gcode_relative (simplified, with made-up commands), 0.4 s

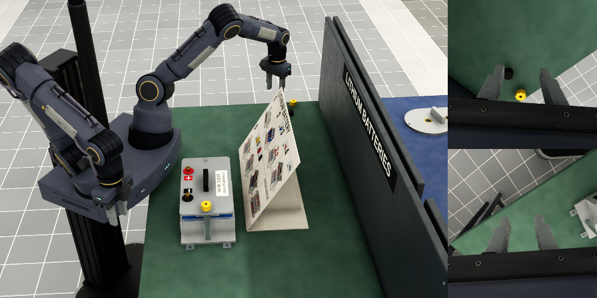R 305 -339 1095, 0 0 -100, -4 100 0, 33. L 342 597 992, -1 -1 -100, -96 27 1, 50. Base. Camera 1061 -1100 2071, -40 70 -60, 88 47 -3

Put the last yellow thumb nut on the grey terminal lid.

T1 G91 G1 X-0.1 Y0.4 Z0.2
T2 G91 G1 X21.5 Y90.1 Z-17.9 A0.0 B-0.3 C28.6 S49.7
